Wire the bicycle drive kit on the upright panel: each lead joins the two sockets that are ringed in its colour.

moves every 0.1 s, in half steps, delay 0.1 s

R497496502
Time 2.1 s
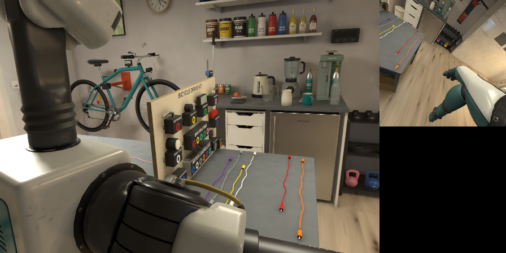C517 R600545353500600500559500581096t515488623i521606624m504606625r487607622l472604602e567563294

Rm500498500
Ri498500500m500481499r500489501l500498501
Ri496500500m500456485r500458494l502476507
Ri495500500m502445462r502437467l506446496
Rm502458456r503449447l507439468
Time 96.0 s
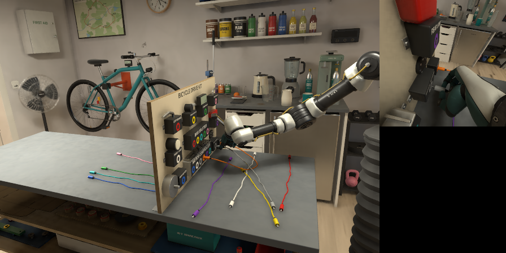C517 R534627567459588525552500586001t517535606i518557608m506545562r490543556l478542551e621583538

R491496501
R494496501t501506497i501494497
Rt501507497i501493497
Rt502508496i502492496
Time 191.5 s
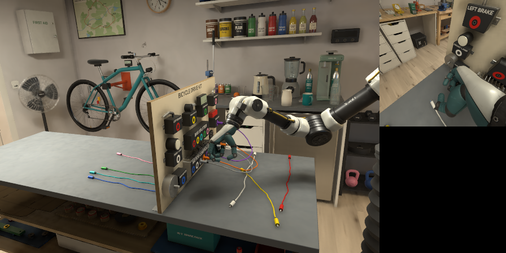C517 R525601468512587452401511494012t517528607i518566608m506544574r490540566l479539559e619586498

R504496488499488503500
hold
hold
hold
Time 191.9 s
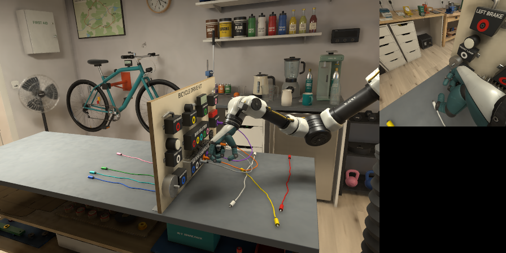C517 R525601466515587452401510487012t517528607i518566608m506544574r490540566l479539559e618586498

B501502498
B504508492
B509516483
B515525473
B521534464
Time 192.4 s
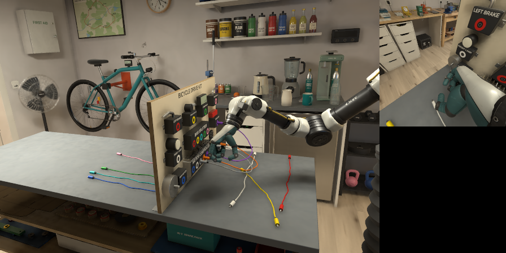C517 R526601467513586452401509490012t517528607i518566608m506544574r490540566l479539559e619586495

B525541456
B529547449
B533552444
B536557439
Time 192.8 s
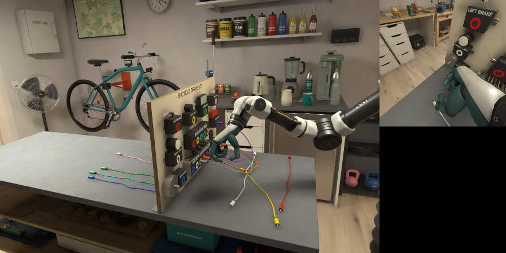C517 R527601466508587451400509501012t517528607i518566608m506544574r490540566l479539559e622586484

B538560435
B539560433
B540561432
B540561433
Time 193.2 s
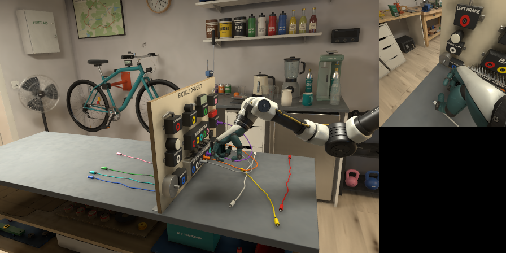C517 R528601466499587450402509519012t517528607i518566608m506544574r490540566l479539559e626586467

B538559436
B536556440
B532551444
B529546450
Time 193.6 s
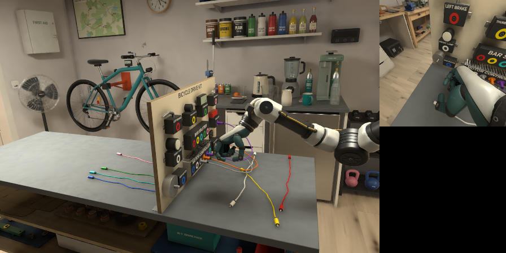C517 R529601466490587451408510537012t517528607i518566608m506544574r490540566l479539559e625586449

B524539457
B520532465
B514524474
B509515484
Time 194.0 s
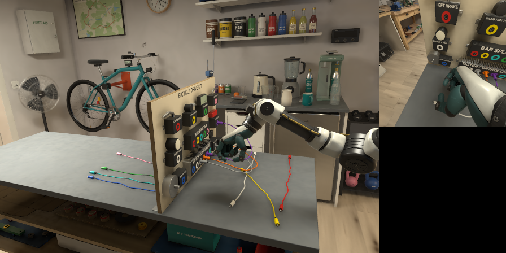C517 R530601466484587453413510548012t517528607i518566608m506544574r490540566l479539559e624586437

B504507493
B505506492
B512513483
B523523468
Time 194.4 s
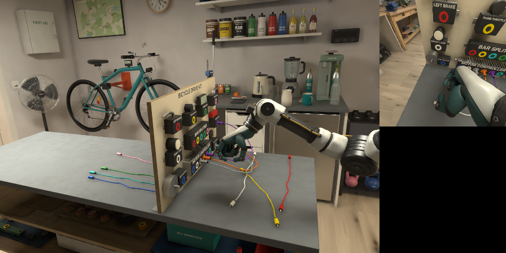C517 R530601466482587453415510551012t517528607i518566608m506544574r490540566l479539559e623586434

B533531457
B541538448
B546543442
B548544438
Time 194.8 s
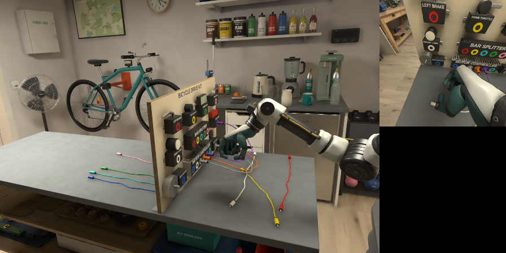C517 R530601469476587456421509561012t517528607i518566608m506544574r490540566l479539559e617587427

B547543439
B543539443
B537534451
B529528460
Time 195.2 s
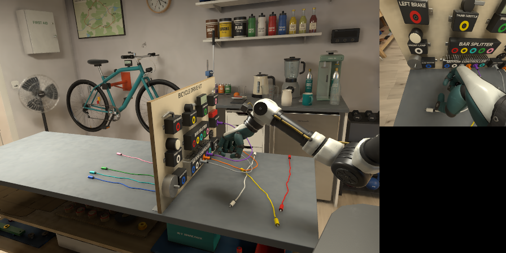C517 R529601476470587460432510573012t517528607i518566608m506544574r490540566l479539559e609586419

B520520473
B510510486
hold
hold
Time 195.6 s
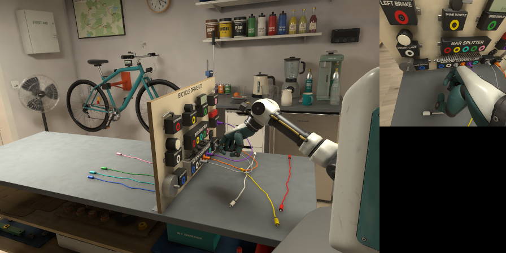C517 R529601479466587463439510579012t517528607i518566608m506544574r490540566l479539559e605586416

hold
hold
hold
hold
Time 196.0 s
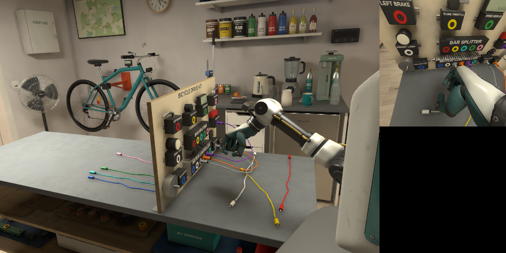C517 R531601479466587463439509579012t517528607i518566608m506544574r490540566l479539559e605586416

hold
hold
hold
hold
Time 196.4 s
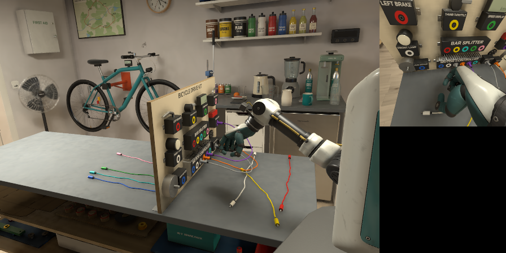C517 R530601479466587463439510579012t517528607i518566608m506544574r490540566l479539559e604586416

hold
R498504497e503506501
R498518497e504520502
R501538497e504538502
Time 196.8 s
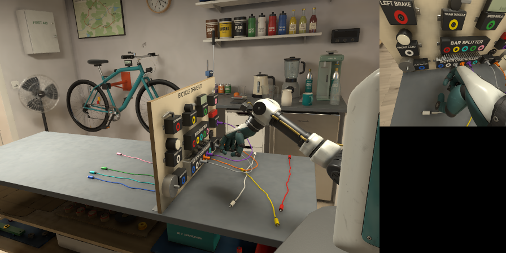C517 R530601479466587463439510579012t517528607i518566608m506544574r490540566l479539559e604586416

R501550497e505548501
R501550497e507550503
R499540498e506546506
R499524498e508536509
